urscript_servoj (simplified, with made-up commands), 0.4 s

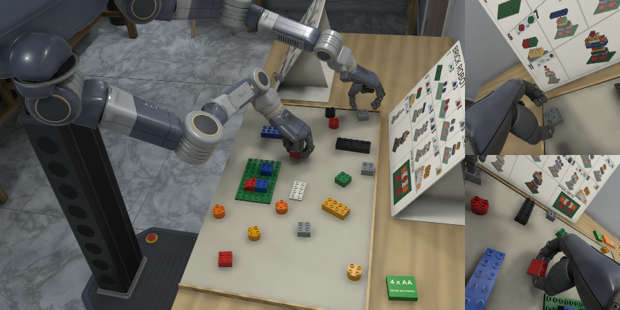R joints -21 60 -82 53 24 -80 97, 503 147 37, 0 0 -100, 97 -24 0, 26, tips 15 26 124, 24 67 126, 6 67 125, -10 40 64, -21 39 58. L joints 41 67 -89 50 48 -45 39, 676 355 56, 0 0 -100, -96 -29 0, 43, tips 15 -18 124, 24 -76 126, 6 -76 125, -10 -41 66, -21 -39 60. Torso joints 607. Base. Camera 667 -897 976, -24 71 -67, 97 24 -9
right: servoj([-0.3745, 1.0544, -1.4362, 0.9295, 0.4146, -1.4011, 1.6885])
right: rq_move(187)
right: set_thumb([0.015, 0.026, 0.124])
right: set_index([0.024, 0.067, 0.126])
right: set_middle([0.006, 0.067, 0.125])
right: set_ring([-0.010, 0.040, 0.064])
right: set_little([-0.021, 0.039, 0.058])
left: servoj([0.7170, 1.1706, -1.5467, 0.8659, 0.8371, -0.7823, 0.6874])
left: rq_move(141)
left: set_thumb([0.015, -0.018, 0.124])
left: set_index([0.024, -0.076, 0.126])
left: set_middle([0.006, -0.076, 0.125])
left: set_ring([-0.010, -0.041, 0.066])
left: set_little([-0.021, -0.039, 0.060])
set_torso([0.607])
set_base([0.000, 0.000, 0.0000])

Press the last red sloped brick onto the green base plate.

right: servoj([-0.1580, 1.1017, -1.5152, 1.2673, 0.4564, -1.3866, 1.4759])
right: rq_move(227)
right: set_thumb([0.019, 0.061, 0.110])
right: set_index([0.021, 0.048, 0.119])
right: set_middle([0.005, 0.052, 0.119])
right: set_ring([-0.010, 0.040, 0.059])
right: set_little([-0.021, 0.040, 0.055])
left: servoj([0.7174, 1.1721, -1.5466, 0.8686, 0.8365, -0.7849, 0.6890])
left: rq_move(142)
